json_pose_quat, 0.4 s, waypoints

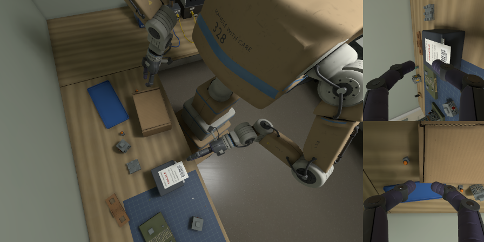R 318 -210 179, 29 -10 -95, 32 95 0, 22, tips 0 -20 146, 0 19 146. L 359 193 150, 88 -22 -43, -42 10 -90, 24, tips 0 21 146, 0 -20 147. Base. Camera 505 210 828, -29 -24 -93, -80 59 10
{"right": {"position": [0.318, -0.210, 0.179], "rotation": [0.152, 0.162, 0.975, -0.026], "gripper": 0.022, "thumb": [0.000, -0.020, 0.146], "index": [0.000, 0.019, 0.146]}, "left": {"position": [0.359, 0.193, 0.150], "rotation": [0.328, -0.524, 0.664, -0.422], "gripper": 0.024, "thumb": [0.000, 0.021, 0.146], "index": [0.000, -0.020, 0.147]}, "base": [0.000, 0.000, 0.000]}

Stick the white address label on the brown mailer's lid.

{"right": {"position": [0.313, -0.212, 0.181], "rotation": [0.153, 0.162, 0.975, -0.024]}, "left": {"position": [0.354, 0.191, 0.152], "rotation": [0.329, -0.523, 0.663, -0.422], "index": [0.000, -0.020, 0.146]}, "base": [0.009, 0.006, 0.031]}
